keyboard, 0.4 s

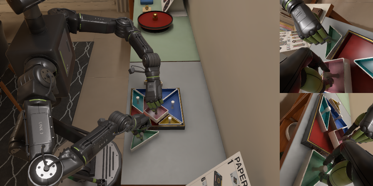R -19 865 624, 29 95 -10, 32 0 95, 7, tips 15 30 124, 15 62 126, 7 43 74, -10 41 65, -21 39 59. L 48 838 745, 31 95 -9, 25 1 97, 4, tips 15 -33 124, 16 -60 126, 7 -45 63, -10 -43 56, -22 -42 51. Base. Camera 912, -2 70 71, 100 3 0

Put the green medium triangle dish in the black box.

R> a1 f5 x7 thumb 1 4 -2 index 1 -6 -2 middle 0 0 -1 L> d1 f16 x4
